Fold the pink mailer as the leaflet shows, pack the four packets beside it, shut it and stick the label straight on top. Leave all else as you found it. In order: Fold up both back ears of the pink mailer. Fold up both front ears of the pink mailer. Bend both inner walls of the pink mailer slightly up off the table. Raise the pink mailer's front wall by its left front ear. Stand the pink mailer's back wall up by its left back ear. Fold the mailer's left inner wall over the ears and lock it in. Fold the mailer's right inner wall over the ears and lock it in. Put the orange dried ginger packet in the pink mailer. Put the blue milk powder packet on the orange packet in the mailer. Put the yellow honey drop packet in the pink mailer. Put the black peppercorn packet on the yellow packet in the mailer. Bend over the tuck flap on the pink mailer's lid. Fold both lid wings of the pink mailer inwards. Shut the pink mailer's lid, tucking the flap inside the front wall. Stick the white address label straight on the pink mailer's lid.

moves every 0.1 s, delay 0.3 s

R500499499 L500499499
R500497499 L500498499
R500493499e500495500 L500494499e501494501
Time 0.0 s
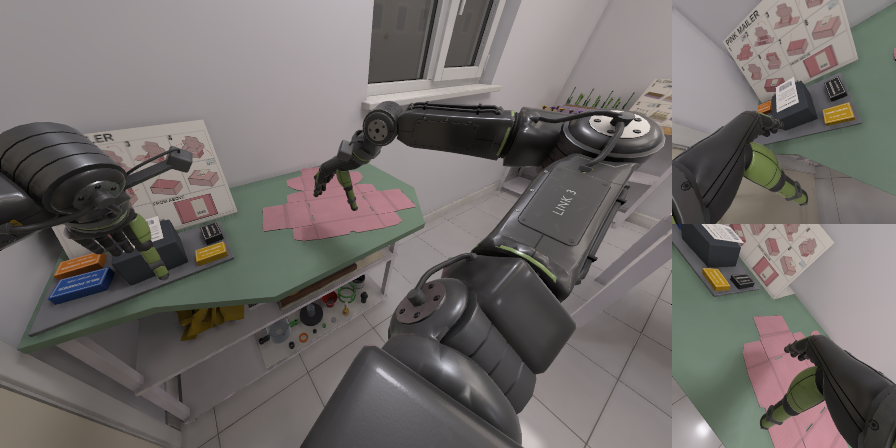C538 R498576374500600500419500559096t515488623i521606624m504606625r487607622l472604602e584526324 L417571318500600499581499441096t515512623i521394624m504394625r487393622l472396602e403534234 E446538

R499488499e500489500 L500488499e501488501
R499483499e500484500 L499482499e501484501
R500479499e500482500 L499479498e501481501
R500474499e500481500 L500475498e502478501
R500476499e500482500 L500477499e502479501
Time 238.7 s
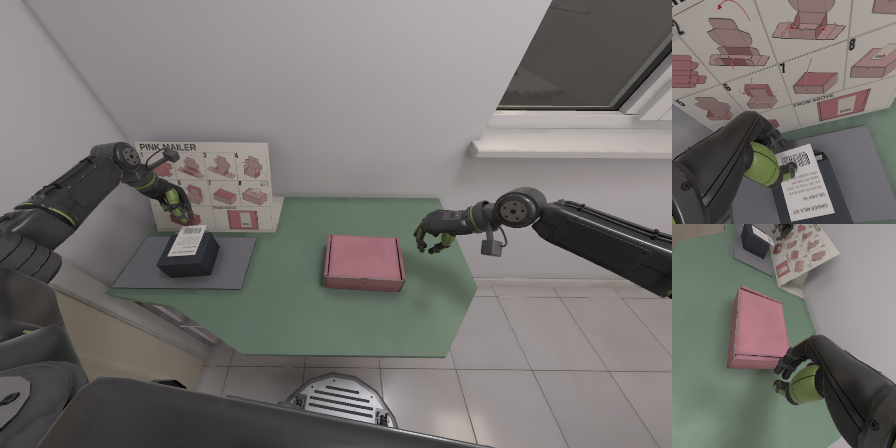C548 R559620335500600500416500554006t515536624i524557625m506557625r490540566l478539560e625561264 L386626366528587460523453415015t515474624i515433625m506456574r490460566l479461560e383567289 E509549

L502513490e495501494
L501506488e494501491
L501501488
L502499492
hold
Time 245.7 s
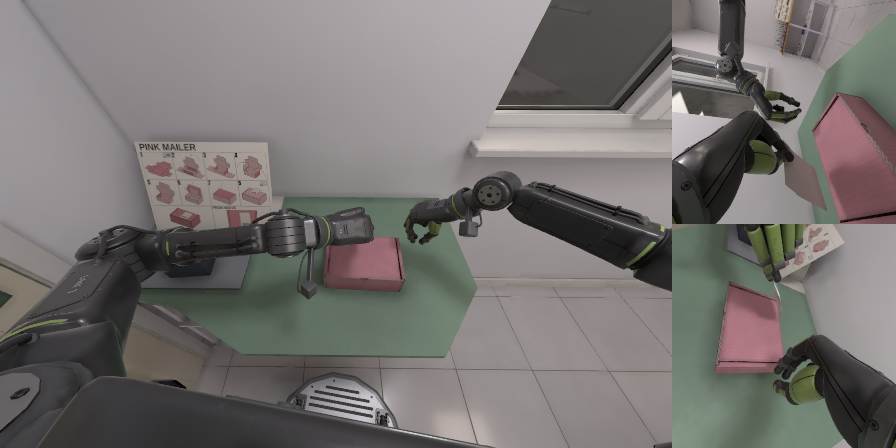C548 R554619343505600496417506555006t515536624i524557625m506557625r490540566l478539560e618560274 L518609337523572565403523509000t508449620i519461620m506455563r490457556l478459551e409584306 E509549

L500499499
R499499499500500499500
R499499499
hold
hold
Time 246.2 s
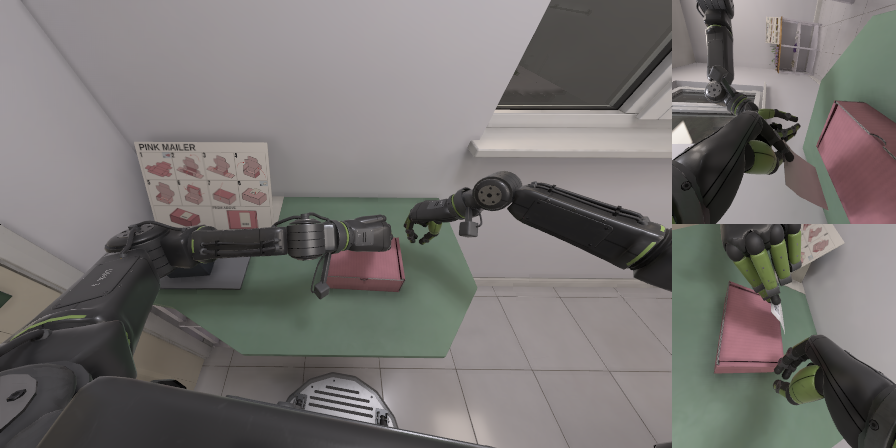C548 R554619343505600496417506555006t515536624i524557625m506557625r490540566l478539560e618560274 L525610336529568568404520521000t508449620i519461620m506455563r490457556l478459551e413585307 E509549

hold
hold
L498500499
hold
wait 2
L501507498500502497500
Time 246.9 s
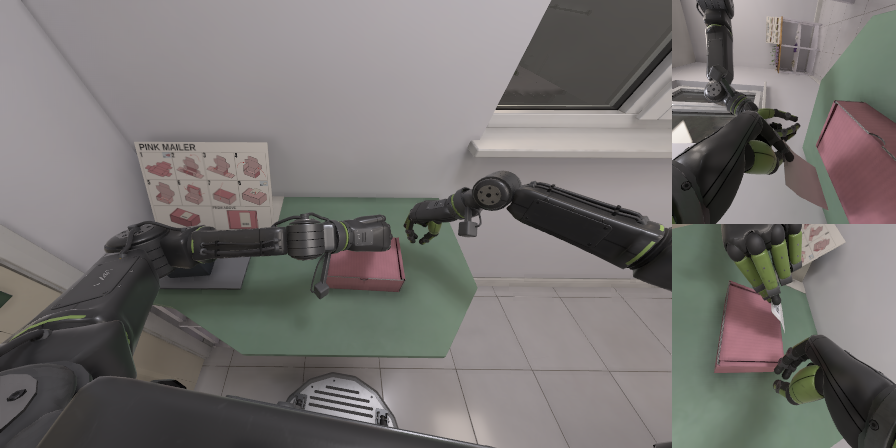C548 R554620343506600496417507555006t515536624i524557625m506557625r490540566l478539560e618560274 L525610336529568567404521520000t508449620i519461620m506455563r490457556l478459551e412585307 E509549

L503514497500504495500
L503513497499504495500
L502508498500503497500
L500504498
L500501499500501499500
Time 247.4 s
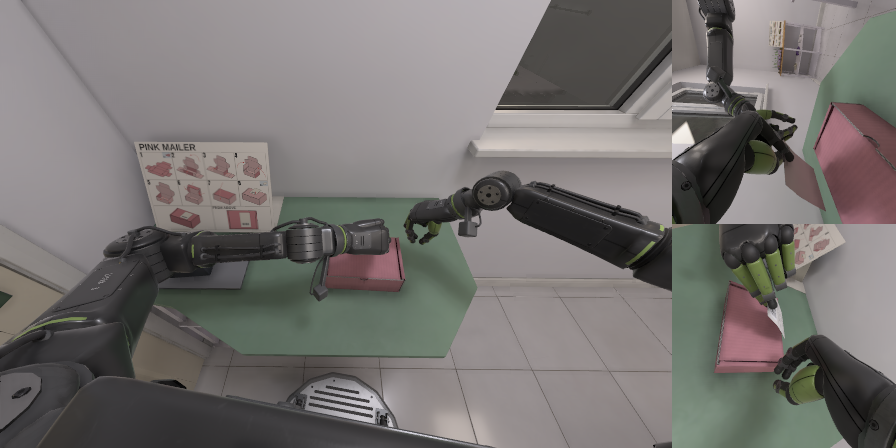C548 R554620343506600496417507555006t515536624i524557625m506557625r490540566l478539560e618560274 L526614336535567566406525524000t508449620i519461620m506455563r490457556l478459551e411588305 E509549

hold
hold
L499499499
hold
hold
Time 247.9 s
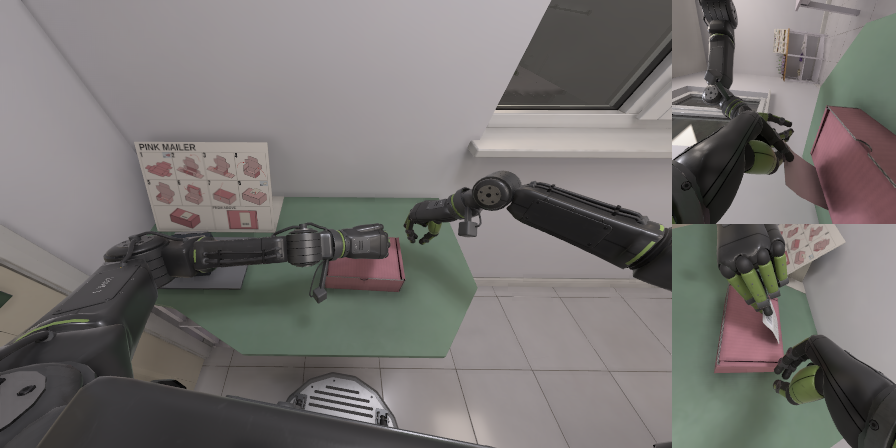C548 R554620343506600496417507555006t515536624i524557625m506557625r490540566l478539560e618560274 L527616336538566565407527526000t508449620i519461620m506455563r490457556l478459551e411589304 E509549

L500501500499499499500
L500503500
L500505497
L499506494
L499507491
L499510490
L499511491
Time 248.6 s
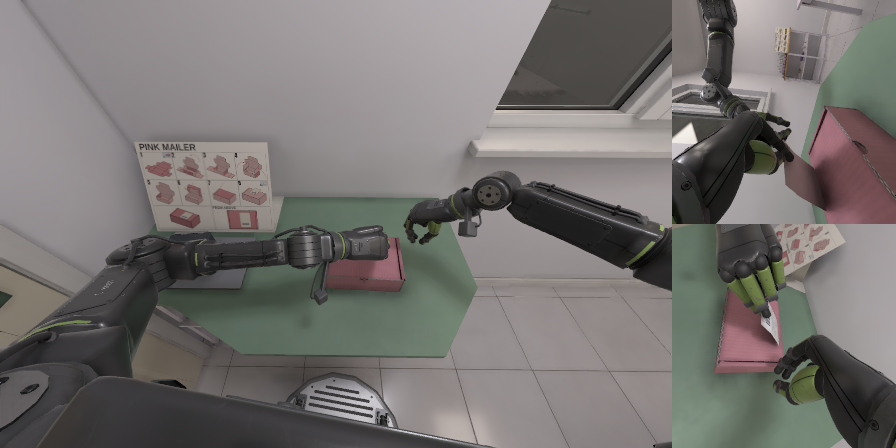C548 R554620343506600496417507555006t515536624i524557625m506557625r490540566l478539560e618560274 L527619335538566565407528525000t508449620i519461620m506455563r490457556l478459551e411591303 E509549

R497500500 L499512492
R482503504 L499512494
R466507508 L499513495
R458509509 L499513496
R457509509 L499511497
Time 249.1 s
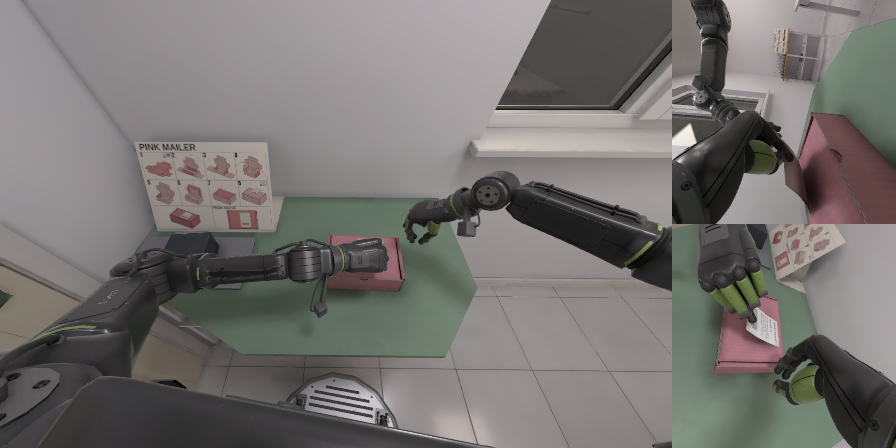C548 R551620344506600496417507555006t515536624i524557625m506557625r490540566l478539560e616560276 L526625331538566565407528525000t508449620i519461620m506455563r490457556l478459551e411596299 E509549

R458509509e473503525 L499508497
R461508508 L499505498
R477504505 L499503498
R492501500
hold
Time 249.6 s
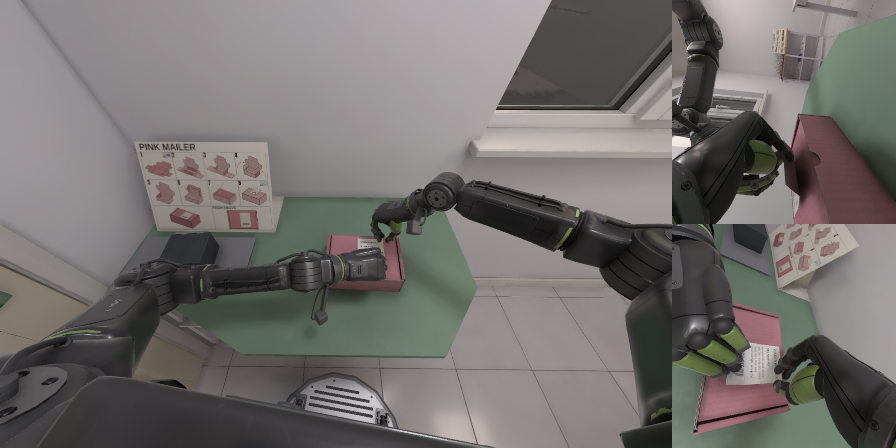C548 R529626349506600496417507555006t515536624i524557625m506557625r490540566l478539560e603563289 L527631329538566565407528525000t508449620i519461620m506455563r490457556l478459551e412600296 E509549

L500498499
hold
hold
R500509499
R500518498500499500500
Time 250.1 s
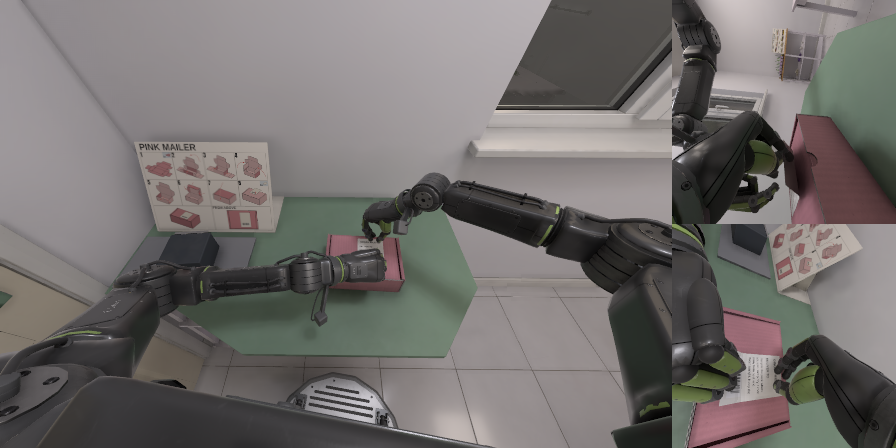C548 R527626349506600496417507555006t515536624i524557625m506557625r490540566l478539560e601564290 L526631329538566565407528525000t508449620i519461620m506455563r490457556l478459551e411600296 E509549

R500518497
R500512499
R500506499
R501506498
hold
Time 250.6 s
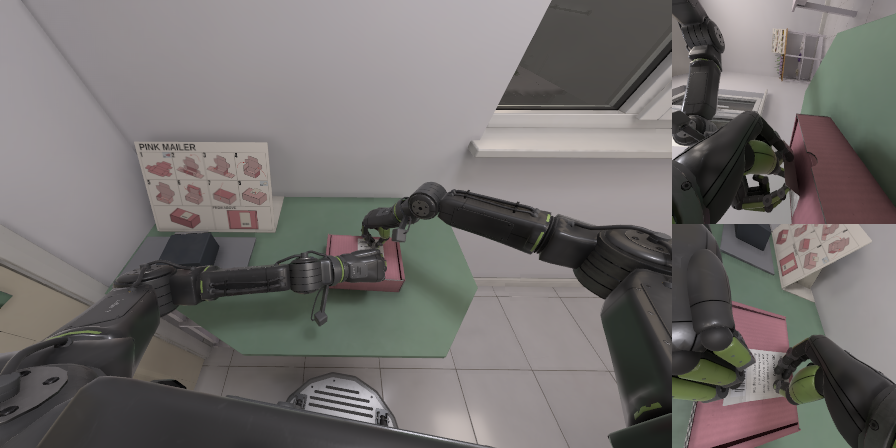C548 R527632349505600497416506554004t515536624i524556625m506556625r490540566l478539560e601567290 L526631329538566565407528525000t508449620i519461620m506455563r490457556l478459551e411600296 E509549

Ri500503501m500502501
Ri501504502
Rm500503501
R502504497i501505502
R502497493m500503501
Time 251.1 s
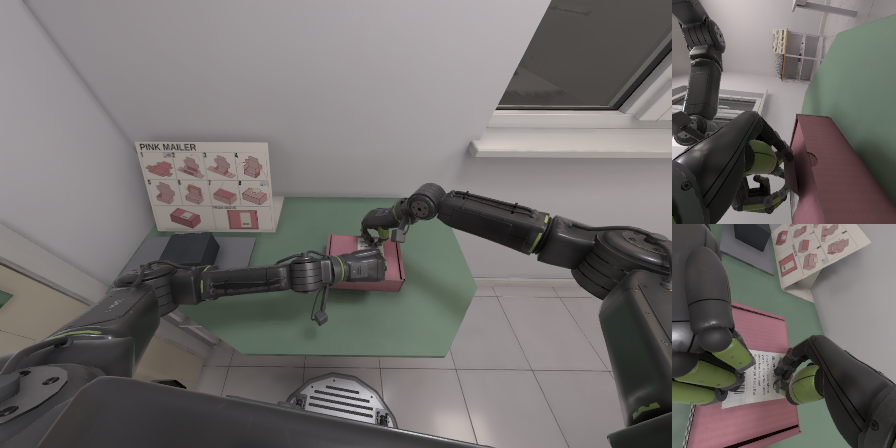C548 R527633350505600497416506554004t515536624i523555624m506556625r490540566l478539560e601568290 L527631329538566565407528525000t508448620i519461620m506455563r490457556l478459551e412600296 E509549

R501492487i501505501m500503501
R499493481i500503501m500500501
R498499477i500499500m500499500
R498506484i500498499
R499509492i500497499m500499499
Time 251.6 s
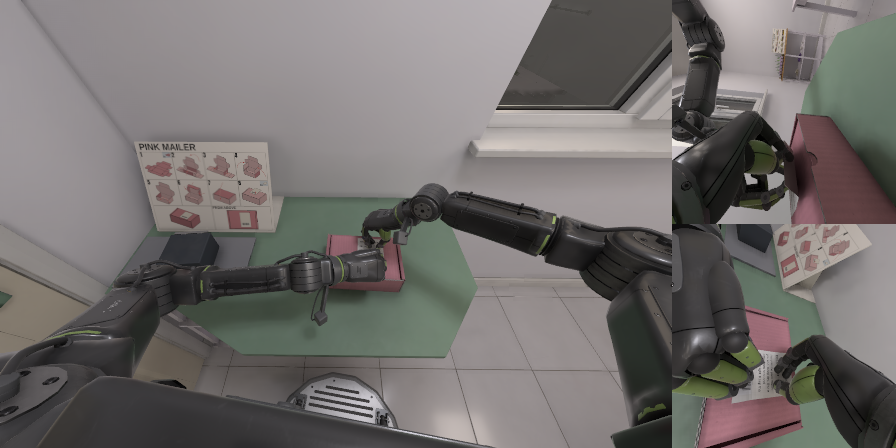C548 R527631344506600496416507554008t515536624i524560626m506559626r490540566l478539560e603566288 L526631329538566565407528525000t508448620i519461620m506455563r490457556l478459551e411600295 E509549

R500507497
hold
hold
hold
R502505498 L500496497
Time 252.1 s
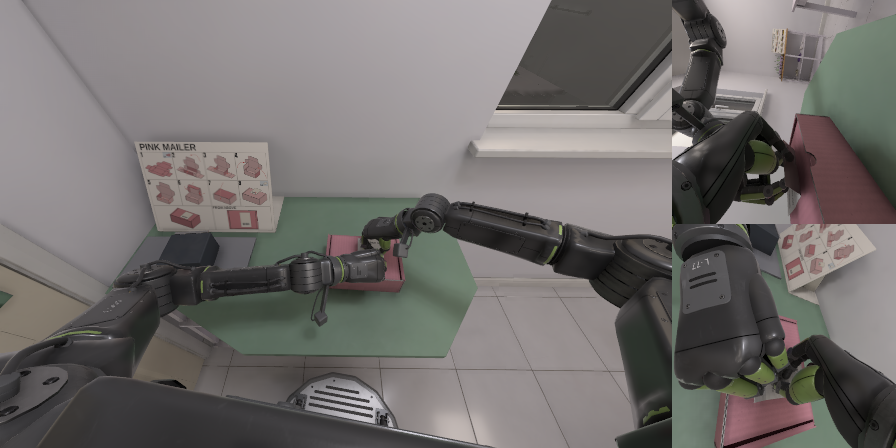C548 R526633341505600497416506554005t515536624i524556625m506557625r490540566l478539560e605567287 L527632329538567564407528525000t508448620i519461620m506455563r490457556l478459551e412600296 E509549

L500495494
L500493492
R502505498i500503501 L499492489
L499492487
Ri500506502m500502502 L500491484
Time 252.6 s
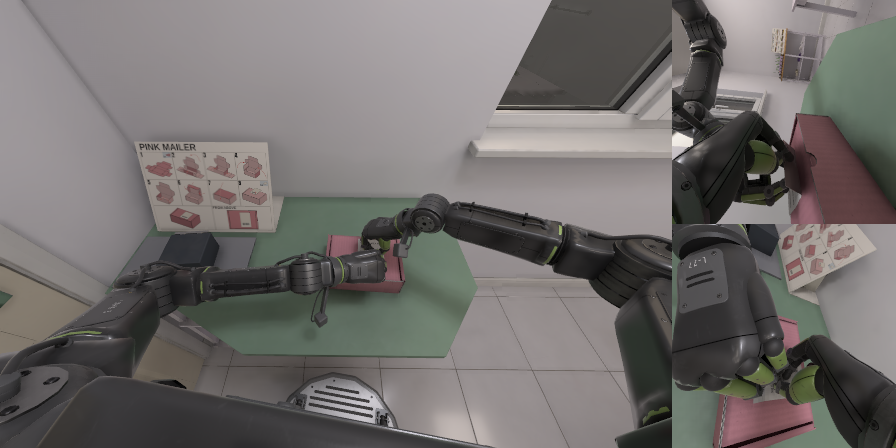C548 R526633340505600497416506554004t515536624i524554624m506556624r490540566l478539560e605568287 L526631328537567564407528525000t507448620i519462620m506455563r490457556l478459551e411601295 E509549

L499492479e497503495
Ri501507502 L498493476
Rt497500500i501507502m501504502 L498494482
Ri501507502 L500494489
Rt497501500i501508503
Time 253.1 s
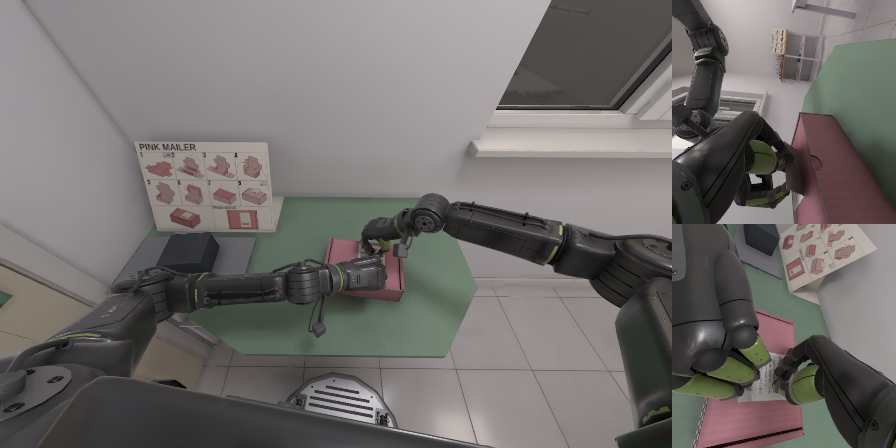C548 R526633340505600496416506554004t517536624i523555624m506555624r490540566l478539560e605567287 L525630321537567565407528524000t508448620i519463619m506455563r490457556l478459551e410602292 E509549

Rm500505502
Rt497500500i502509503 Lt507494498
L501498495t507501500i499494502m500500502r500501502l500500501
Ri502510503m500505502 L501499494t507515503i497481505m500503505r500502507l500501503
Rt501500500i502511503 L500499491t505523504i496476505m500501507r500502506l500501505
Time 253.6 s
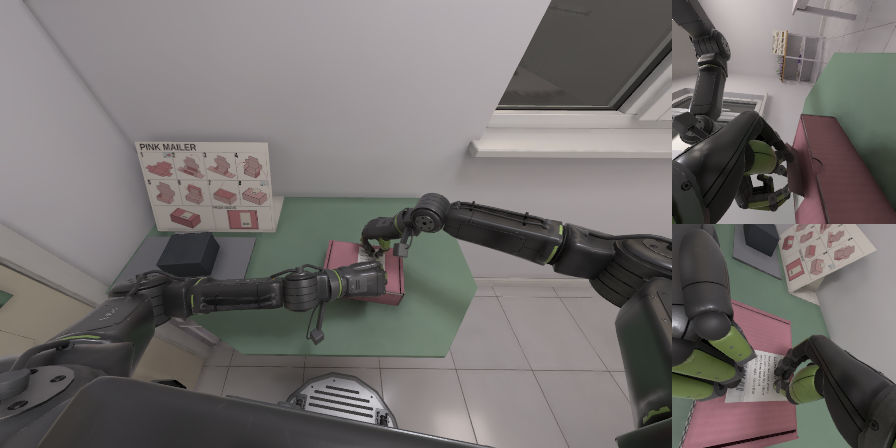C548 R526632340505600497416506554003t514537624i523554625m506556625r490540566l478539560e605567287 L525629320537566565407528525000t509448620i519463619m506455563r490457556l478459551e410603292 E509549

Ri502512503 L500498488t505524505i496473507m500501509l500501504
Rt502500500 L499496481t506526506i496473507r500500502
Ri502511502m501504502 L498496479t508520504m500501504r500500502l500500502
L498499488t502505501m500500502r500500502
L499500496t501499500r500500502
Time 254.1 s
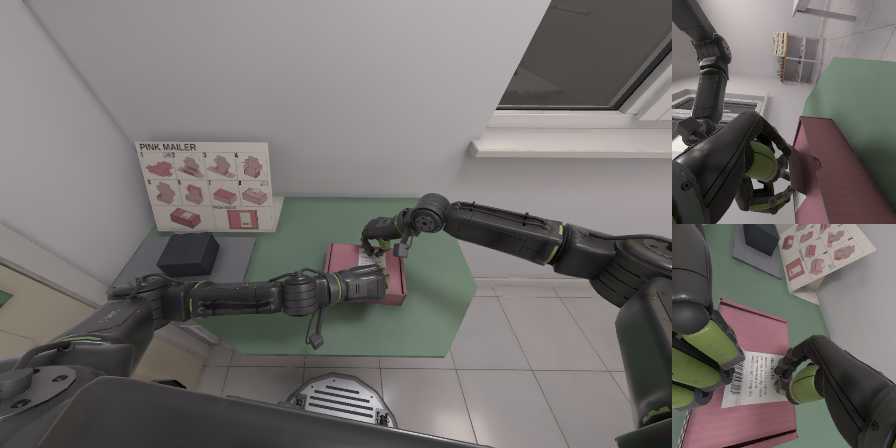C548 R526632341505600497416506554006t514537624i524557625m506558625r490540566l478539560e605567287 L525629315538566565408529525007t513469624i516439625m506456572r490460562l478460556e409604290 E509549

Rm500502502 Lr500500502l501500501
Ri502508502 Lt500498500r500500502
hold
Ll500501501
L500500500
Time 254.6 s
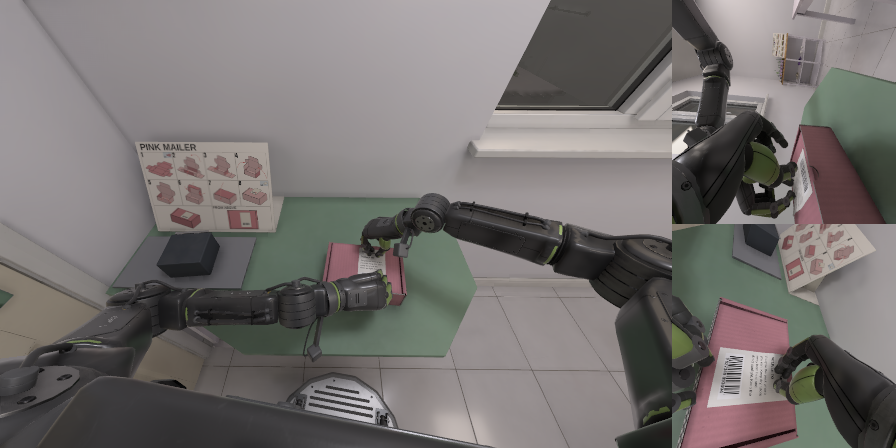C548 R527632341505600497416506554006t515537624i524559625m507558625r490540566l478539560e605567287 L524628312538566565407528525014t516473624i515433625m506456574r490460565l478460558e409605289 E509549

Ri501507502
L500500500
Ll501500501
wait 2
R502496499i501506502e500495501
R502487499e502489501
R500487500i500500501m499500500
Ri499495498m500498498
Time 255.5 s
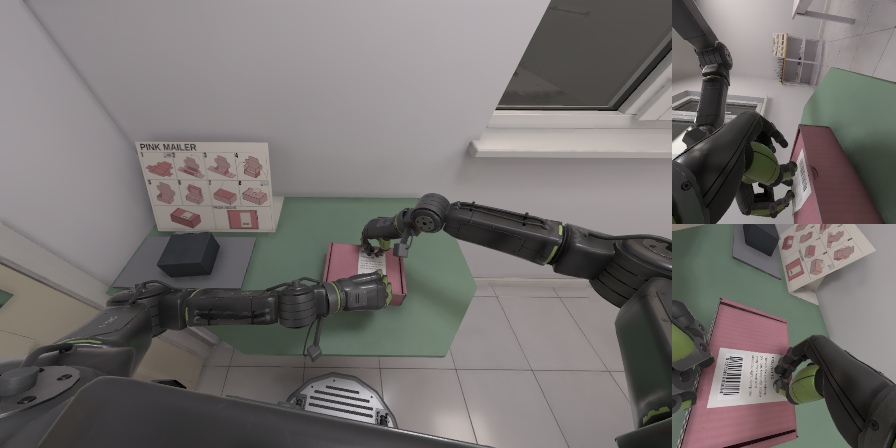C548 R527632341506600497416507554009t515537624i524562627m507559627r490540566l478539560e605567287 L524629312538566565407528525013t515473625i515433625m506456574r490460566l479461560e409605288 E509549

Ri499494498m500497498
Ri499495498 L500499499
R500499499500499500500t500494500i500504500m500505500 L497499499
R499499500501492501500t500482500i500517500m500518500 L483497495
R498498501501485502500t500481500i500518500m500518500 L467494491
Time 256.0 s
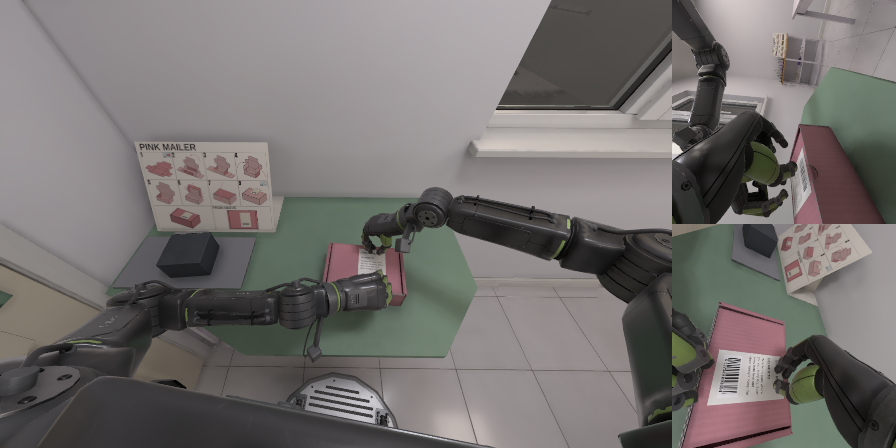C548 R527629340506600496416507554006t515537624i524558626m506558625r490540566l478539560e605564287 L524629312538566565407528525013t515473625i515433625m506456574r490460566l479461560e409605288 E509549

R497498501501482502500m500513500 L459492489
R497498502501482502500 L461493489
R498499502500482502500 L476495493
R499501501500482503500
R500505501501486502500
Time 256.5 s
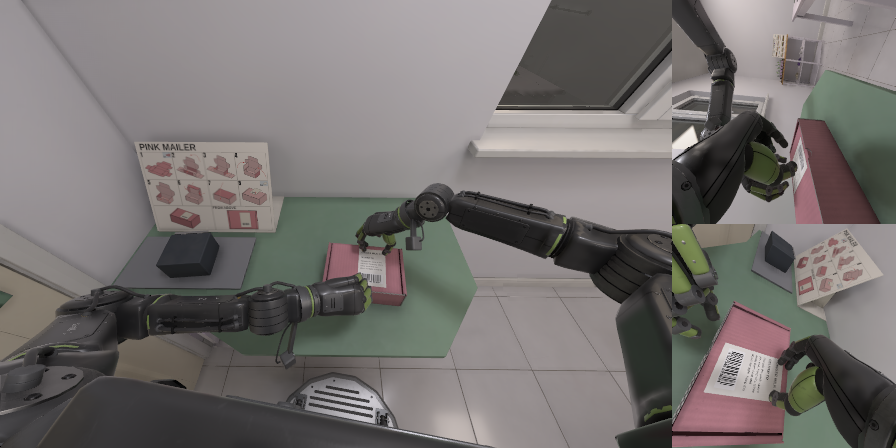C548 R526629341503600499405504532044t515518624i524576626m506576625r490540566l478539560e604567288 L509626308538566565407528525013t515473625i515433625m506456574r490460566l479461560e393597280 E509549

R500509500501490501500
R500512500
R500513499
R500508499
hold
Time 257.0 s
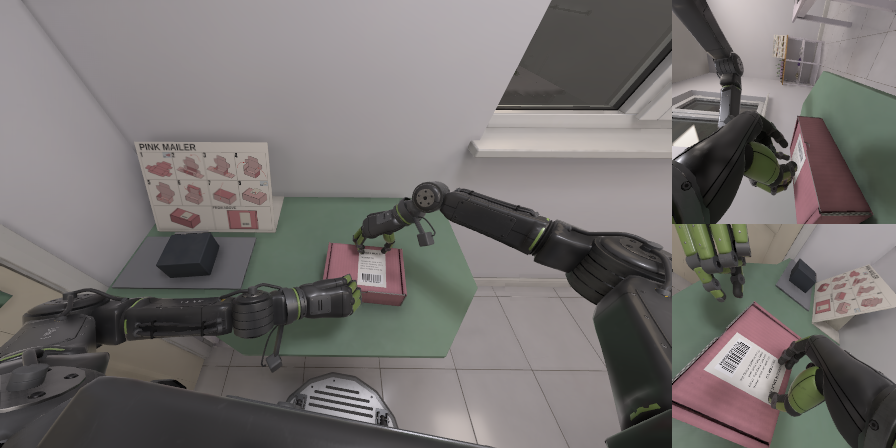C548 R525632342500600500400500509045t515517624i524577625m506577625r490540566l478539560e600572289 L507626307538566565407528525013t515473625i515433625m506456574r490460566l479461560e391596279 E509549

Ri500501500m500502501
Rm500503501
Rt500501500
hold
R502506497i500502500m499504501
